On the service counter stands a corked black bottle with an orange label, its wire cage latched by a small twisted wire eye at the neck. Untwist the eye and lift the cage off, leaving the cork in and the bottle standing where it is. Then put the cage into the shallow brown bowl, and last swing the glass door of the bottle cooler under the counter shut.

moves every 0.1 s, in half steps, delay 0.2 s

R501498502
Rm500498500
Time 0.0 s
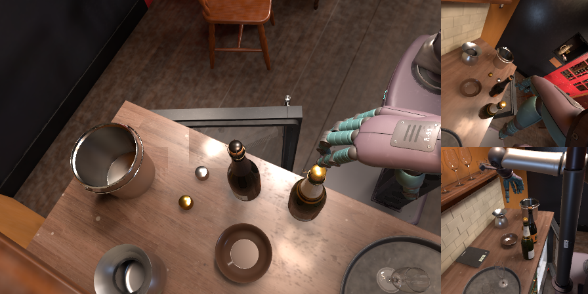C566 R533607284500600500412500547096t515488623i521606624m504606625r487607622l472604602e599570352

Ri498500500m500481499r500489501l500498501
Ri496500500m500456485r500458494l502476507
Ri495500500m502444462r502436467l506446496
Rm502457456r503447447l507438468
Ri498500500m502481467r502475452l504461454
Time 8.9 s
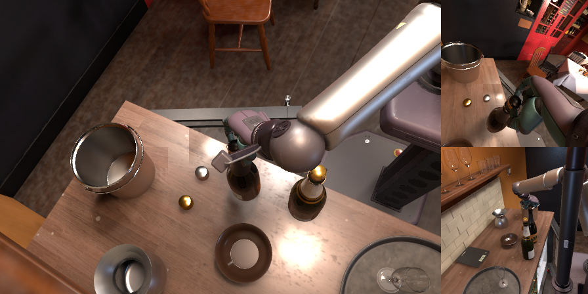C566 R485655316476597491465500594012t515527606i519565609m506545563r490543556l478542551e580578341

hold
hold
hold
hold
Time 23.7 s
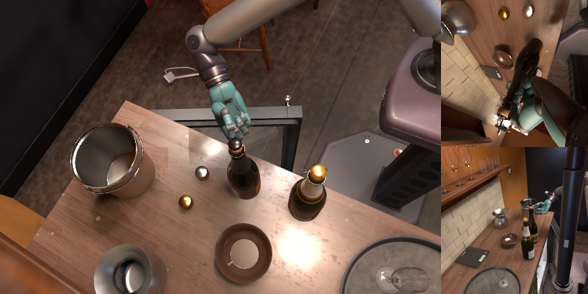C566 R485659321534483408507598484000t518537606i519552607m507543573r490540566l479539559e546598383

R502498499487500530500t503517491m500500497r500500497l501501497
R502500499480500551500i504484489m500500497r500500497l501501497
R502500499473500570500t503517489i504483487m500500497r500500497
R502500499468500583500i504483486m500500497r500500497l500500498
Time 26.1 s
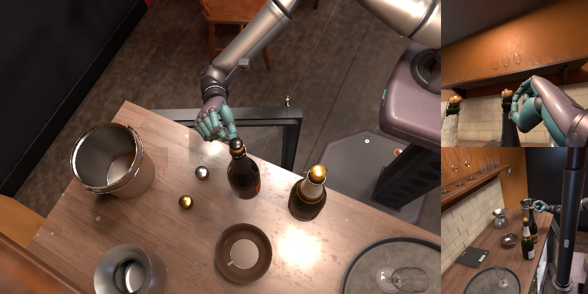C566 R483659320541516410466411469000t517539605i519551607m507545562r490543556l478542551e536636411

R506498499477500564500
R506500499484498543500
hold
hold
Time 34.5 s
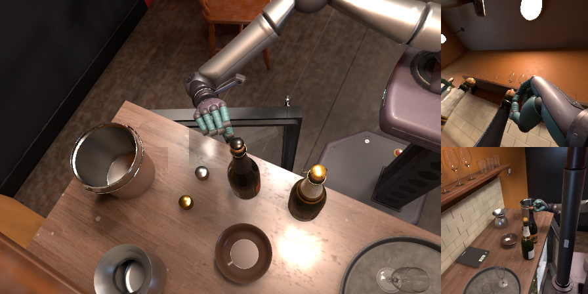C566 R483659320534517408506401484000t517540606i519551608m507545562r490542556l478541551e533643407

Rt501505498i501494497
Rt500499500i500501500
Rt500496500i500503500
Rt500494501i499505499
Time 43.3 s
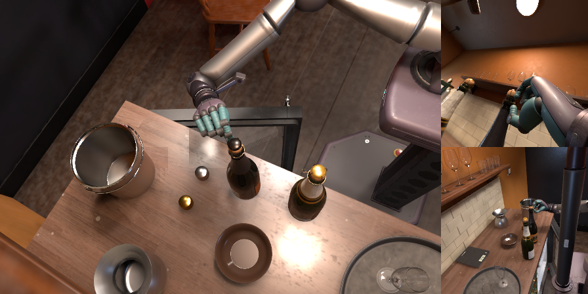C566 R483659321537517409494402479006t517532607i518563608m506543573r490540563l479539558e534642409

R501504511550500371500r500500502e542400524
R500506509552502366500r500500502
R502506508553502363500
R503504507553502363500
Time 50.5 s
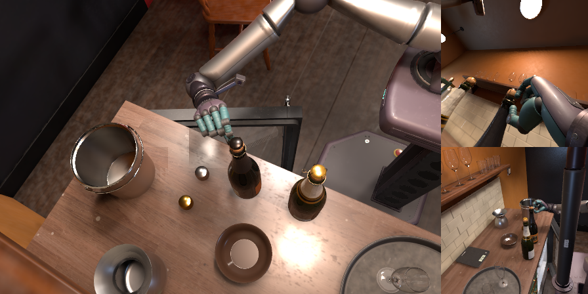C566 R483659320535517408505401484008t518531607i518565607m506544571r490541563l479539557e533644407

R499502512542500395500r500499503
R499504512548500376500r500500501
R501506511553500367500r500499501
R502506510554500365500
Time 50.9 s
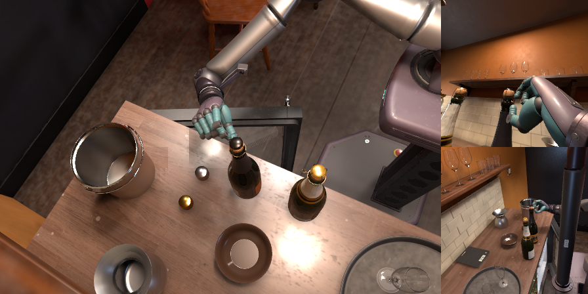C566 R483659322543515411460415466006t518532607i518563608m506544574r490541566l478539559e537635412

R503504507553502363500
R505504506553502363500
R507502506553502363500
R508502503555502362500
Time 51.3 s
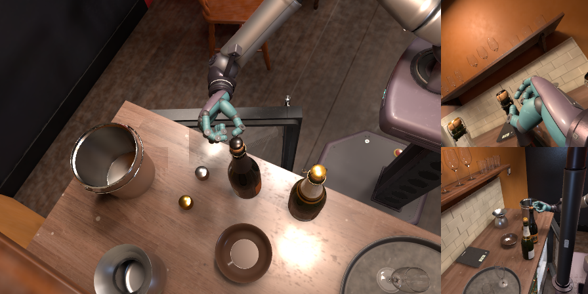C566 R483660323551504414418474450006t518532607i518563608m506544574r490540566l478539559e544617412

R508500503555502362500
R509498500556502364500
R510496498554500365500
R509494496553500363500e496462407
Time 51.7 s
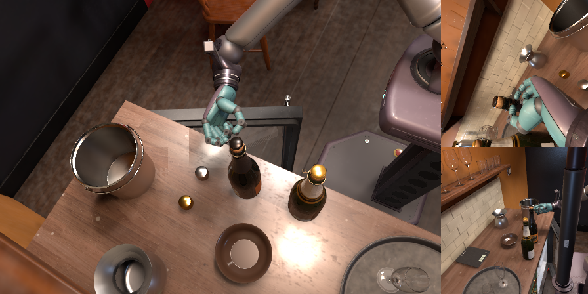C566 R484660323549491413426549453006t518532607i518563608m506544574r490540566l478539559e549601401

R510494493554500365500
R510496493548500381500
R510496493541500404500
R509498496526500437500
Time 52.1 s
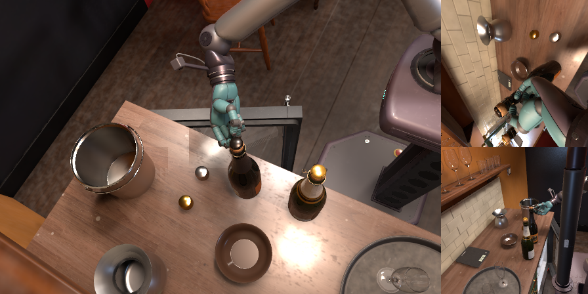C566 R485659322540483410479594473006t518532607i518563608m506544574r490540566l478539559e548596388

hold
hold
R504498498502500495500
hold
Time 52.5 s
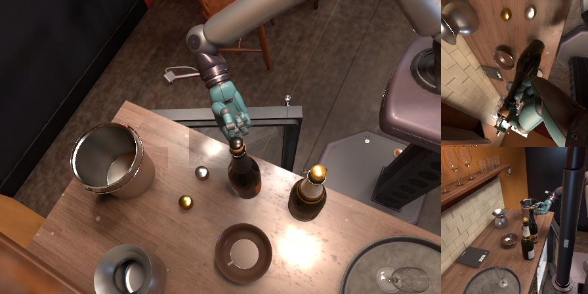C566 R485659321535483408505598484006t518532607i518563608m506544574r490540566l478539559e546598384

hold
R503498501
R503498503501500497500
R505496502506506484500
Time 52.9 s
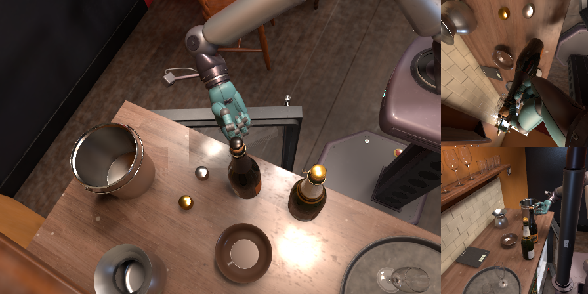C566 R485659321534483408507599484006t518532607i518563608m506544574r490540566l478539559e546598383

R506496504513512465500
R506494504522512437500
R506494504528508414500
R504494505534504398500
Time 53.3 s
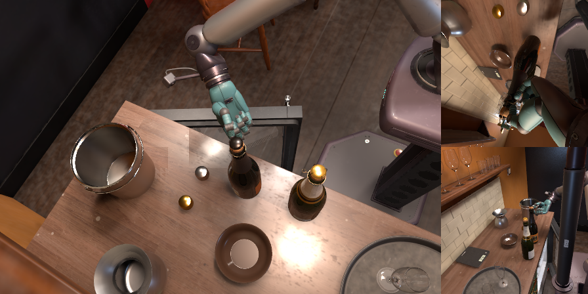C566 R485659321528483406520597488006t518532607i518563608m506544574r490540566l478539559e546598383

R504494505536500393500
R504496505532500403500
R506496504526500422500e463556502
R505498502516500449500
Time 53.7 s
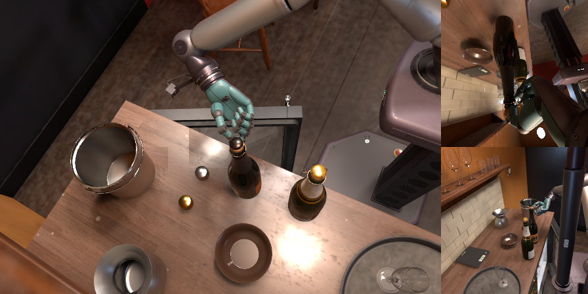C566 R485658322518487402567574503006t518532607i518563608m506544574r490540566l478539559e539605379

hold
R503498503
hold
hold
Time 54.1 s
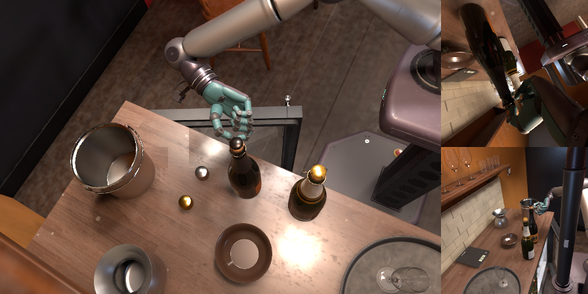C566 R485658322515490402582557507006t518532607i518563608m506544574r490540566l478539559e537610380

hold
R504496500
R507496501500502500500
hold
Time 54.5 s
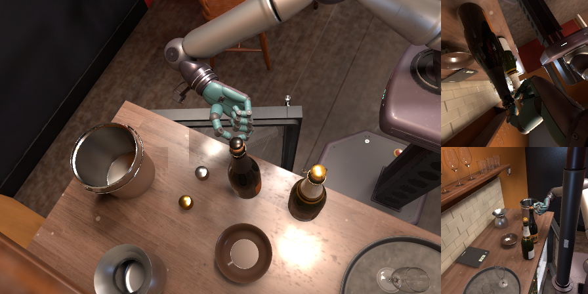C566 R485658322515490402582556507006t518532607i518563608m506544574r490540566l478539559e537610380

R505496502
hold
hold
Rt500505499i501495500
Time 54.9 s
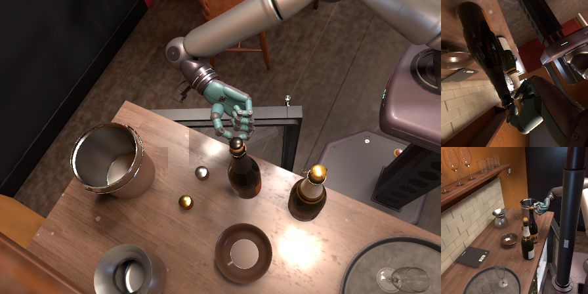C566 R485658322514490402582556506006t518532607i518563608m506544574r490540566l478539559e537609380

hold
R504498500
Ri500495500
Rt499501500i500495500
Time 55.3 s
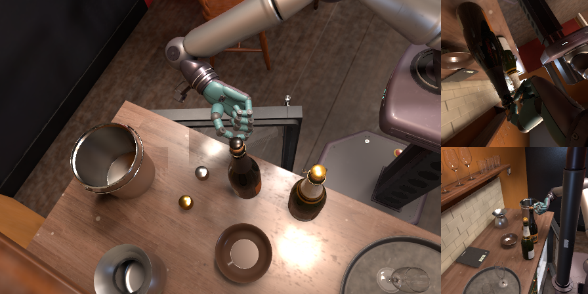C566 R485658322514490402582556506000t518536606i519558608m506544574r490540566l478539559e537609380

Rt499496500
Rt499497501
Rt501503498i501496497m500500499r500500499
Rt502512494i502490493m500500497r500500497l501500498
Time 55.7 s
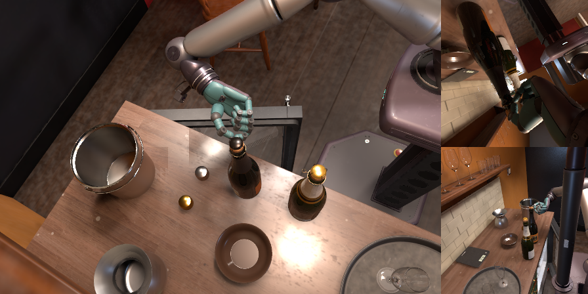C566 R485658322514490402582556506000t517535606i519554608m506544574r490540566l478539559e537609380

Rt500505500i500498500m500500501r500501500l501500500
R503498501497500508500t500499501i500500501r500500501
R503500501493500523500t501506497i501493496m499500500r500501500l500500499
R504500498487500543500t502514491i503486490m500500497r500500497l500500497
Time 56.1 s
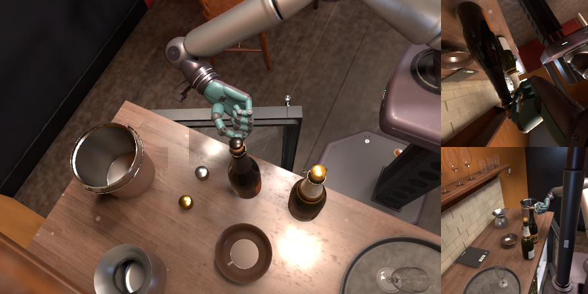C566 R485658322514490402582557506000t517539606i519552607m507543574r490540565l479539559e537609380

R504502500480500567500t503517489i503483487
R503502501474500582500m500500497r500500497l501500498
R504502500470500593500t504518489i503482486m500500497r500500497l501501498
R504502500470500598500m500500497l501501498
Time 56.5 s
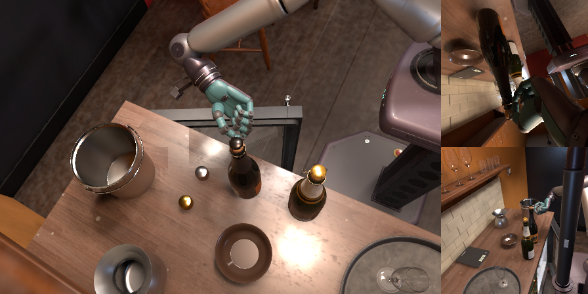C566 R485658322518486403563578500000t517539605i519552607m506544571r490540562l479539556e541604382

R504502498471500599500m500500497r500500497l500500498
R502502499471500599500m500500497r500500497l500500498
R502502499471500599500
R502502499469500600500m500500497r500501498l500501498
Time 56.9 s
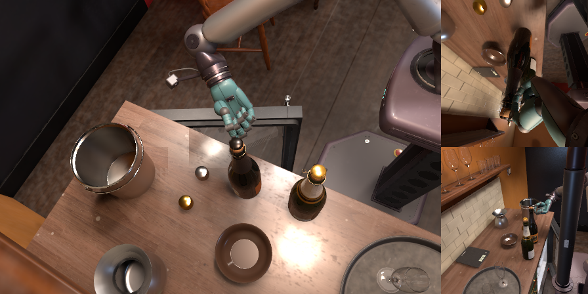C566 R485659322525482405523597488000t517539605i519552607m506544567r490540560l479540554e546598385

R502502499469500600500
R502502499471500599500
R500502500471500599500m500501498r499501499l500501499
R500500500471502599500
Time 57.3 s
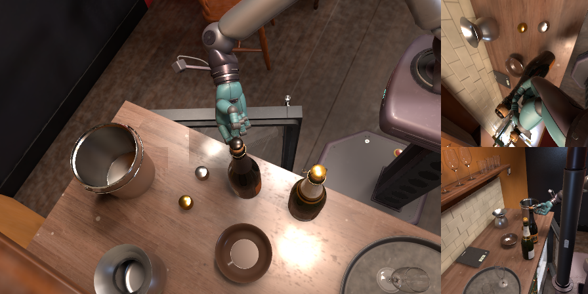C566 R485659322535483408466589471000t517539605i519552608m506544564r490541557l479541552e552595393

R500500500469502600500
R500500500469502600500r500501499
R499498498469500600500
R501498497469500600500
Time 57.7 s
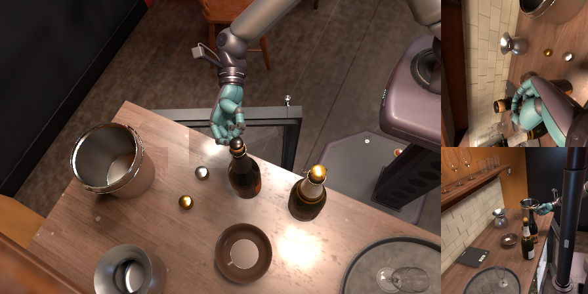C566 R485660322542490410427555460000t517539605i519551607m506545562r490542556l478542551e552599403

R501498497469500600500
R502498499469500598500
R502498499469500598500
R500496500469500598500
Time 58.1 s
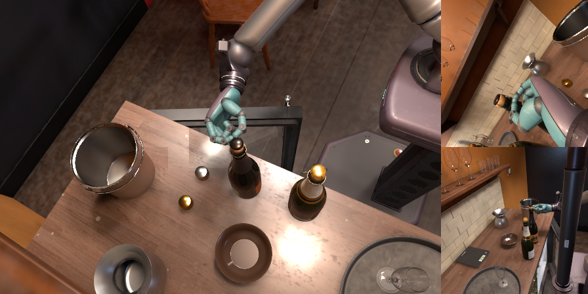C566 R485660321545498411411512455000t517539606i519551607m506545562r490542556l478542551e550607411

R500496500468502601500
R502496499468502601500e466598518
R502496499468500601500
R504496500469500600500
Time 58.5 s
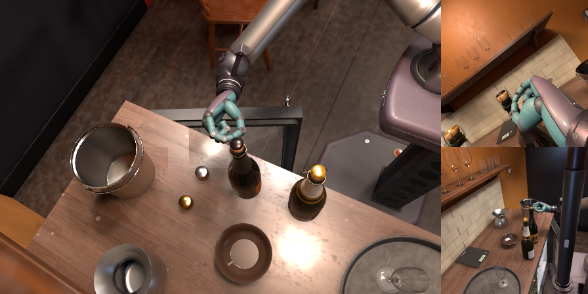C566 R484660321543507410419459457000t517539606i519551607m506545562r490542556l478542551e546622419

R504496500469500598500
R504496500469500598500
R504496500469500598500
R504498500469500598500
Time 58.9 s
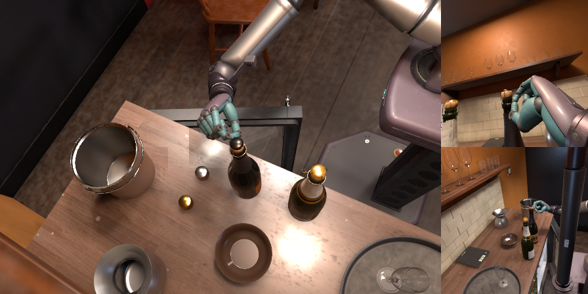C566 R484659321537515408452418468000t517539606i519551607m506545562r490542556l478542551e542635419

R506498499469500598500
R506498499471498590500
R506498499476498577500
R506500499482498557500
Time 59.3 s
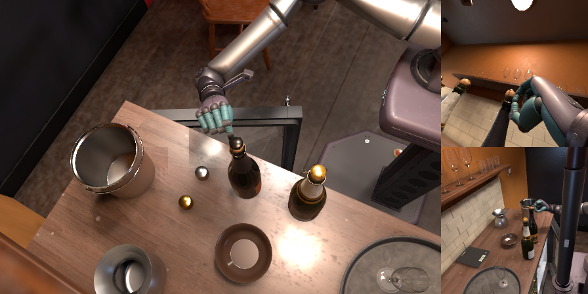C566 R483659321528517406500402482000t517539606i519551607m506545562r490542556l478542551e537645415

R506500499489500534500
hold
hold
R504502498
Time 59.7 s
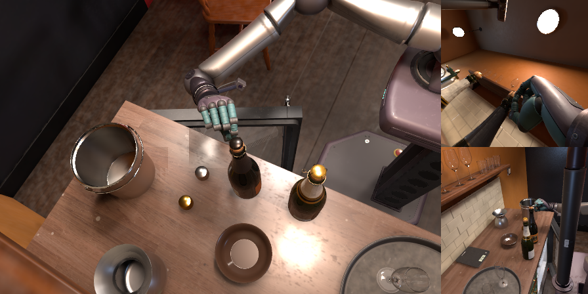C566 R483658321523516404530405491000t517539606i519551607m506545562r490542556l478542551e534649411

hold
hold
Rt502510495i502490494
Rt500499500i500499500
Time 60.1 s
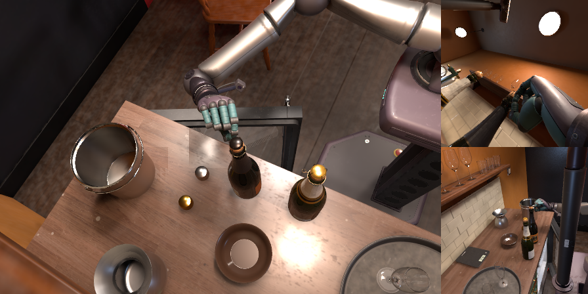C566 R483658321523516404531405492000t517539606i519552607m506545562r490542556l478542551e534649411

Rt500498500i500502500
Rt500495500i500504500
Rt500491501i499510500m500499503r500499502l500499501
Rt500493501i498511500m500499507r500497503l501497503
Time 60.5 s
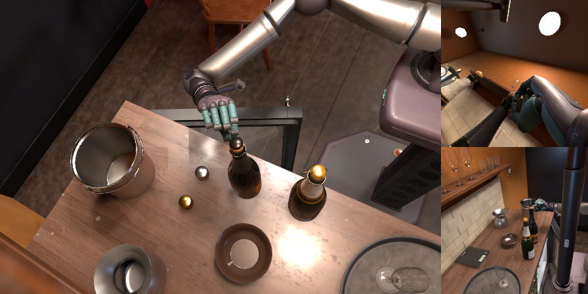C566 R483659321523516404531405492000t517537605i519554608m506545562r490542556l478542551e534649410

Rt501497501i499506500m500498507r500499506l501498505
Rm500499507r500499504
Rm500500505r500500503l500500502
Rm500501504r500500502l500500503
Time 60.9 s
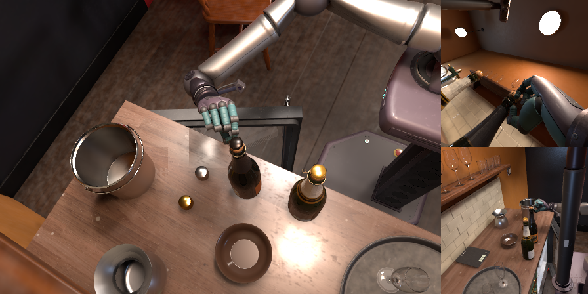C566 R484659321523516404531405491007t517531607i518563608m506543569r490540560l479539554e534649410

Rr500500502
Rr500500502l500500503
Rr500500502
Rr500500502
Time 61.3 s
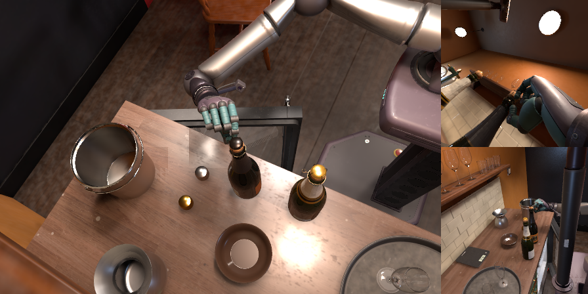C566 R484659321523516404531405491006t518532607i518562608m506543574r490540563l478539558e534649411

Rr500500502l501500501
hold
hold
R503498503504500489500
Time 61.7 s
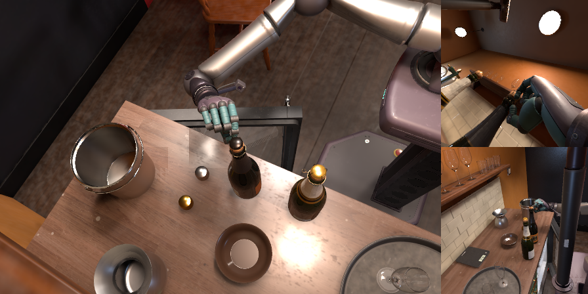C566 R484659321523516404531405491006t518532607i518562608m506544574r490540566l479539559e534649411

R503498505510500469500
R500500509520500438500
R499502512531500404500e527460540
R499502512537500379500
